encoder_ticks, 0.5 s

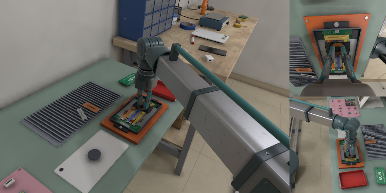R joints 33 94 149 149 0 -93 -123, 682 -415 34, 0 0 -100, -100 0 0, 17. Torso joints 527. Camera 403 129 509, 37 -72 -58, -85 -51 10
2427,3113,149,149,2049,984,643,17,527

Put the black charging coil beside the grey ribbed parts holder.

2422,3123,151,151,2049,975,649,9,527
